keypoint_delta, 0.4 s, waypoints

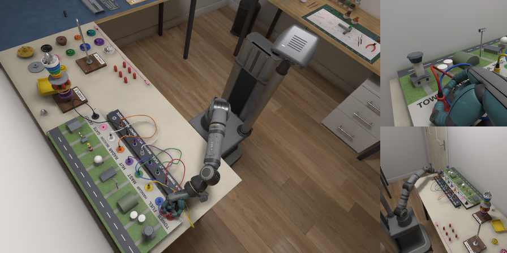R 47 942 194, -18 63 -76, -98 -2 21, 2, tips 15 28 90, 16 48 92, 6 37 53. Base. Camera 987, 11 84 53, 99 -13 0

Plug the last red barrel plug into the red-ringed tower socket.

R498502497496501501505501499t501510495i501491495m500500500 B500500500
